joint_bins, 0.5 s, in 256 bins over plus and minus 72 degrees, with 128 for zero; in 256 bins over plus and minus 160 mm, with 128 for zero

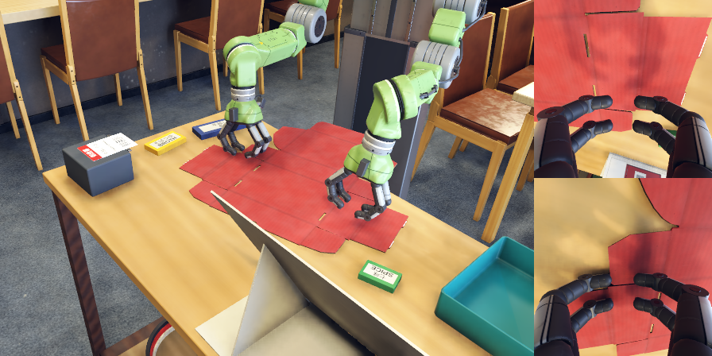R joints 1 -31 47 78 155 106 56, 420 -169 3, 14 14 -98, -1 99 14, 26, tips 19 -21 130, 18 21 131, -18 21 131, -18 -21 130. L joints 2 -5 38 69 151 114 51, 534 175 47, 16 -14 -98, 3 99 -14, 26, tips 19 21 131, 18 -21 130, -18 -21 130, -18 21 131. Torso joints 748. Base. Camera 1335 441 672, -72 -42 -56, -53 85 4

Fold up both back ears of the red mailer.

128 129 128 127 128 128 128 55 128 128 128 128 128 128 128 128 128 128 128 128 130 92 134 159 126 131 126 52 128 128 128 128 128 128 128 128 128 128 128 128 128 128 128 128
